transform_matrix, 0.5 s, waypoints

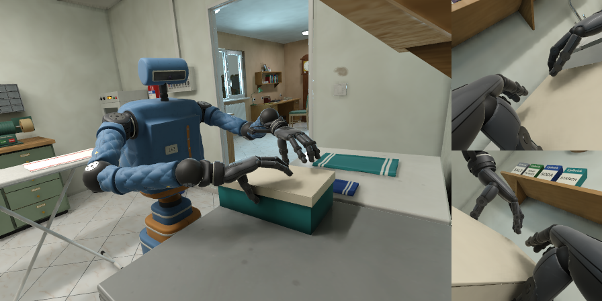R 742 -172 954, 50 48 -72, 51 50 70, 96, tips 17 -11 121, 29 106 123, 6 107 125, -18 107 121. L 756 -25 976, 39 -23 -89, -77 45 -45, 96, tips 17 10 122, 29 -106 123, 6 -107 125, -18 -107 121. Camera 1047 -694 1214, -63 73 -25, 77 63 -9
right matrix: -0.697 0.513 0.501 0.742 0.717 0.503 0.482 -0.172 -0.005 0.696 -0.718 0.954; gripper: 0.096; thumb: 0.017 -0.011 0.121; index: 0.029 0.106 0.123; middle: 0.006 0.107 0.125; ring: -0.018 0.107 0.121
left matrix: -0.503 -0.770 0.392 0.756 -0.864 0.450 -0.225 -0.025 -0.003 -0.452 -0.892 0.976; gripper: 0.096; thumb: 0.017 0.010 0.122; index: 0.029 -0.106 0.123; middle: 0.006 -0.107 0.125; ring: -0.018 -0.107 0.121

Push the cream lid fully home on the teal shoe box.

right matrix: -0.792 0.457 0.404 0.714 0.610 0.600 0.518 -0.174 -0.006 0.657 -0.754 0.946; thumb: 0.017 -0.012 0.122; index: 0.029 0.107 0.123; middle: 0.006 0.108 0.125
left matrix: -0.463 -0.794 0.394 0.737 -0.886 0.414 -0.208 0.016 0.002 -0.446 -0.895 1.023; thumb: 0.018 0.012 0.122
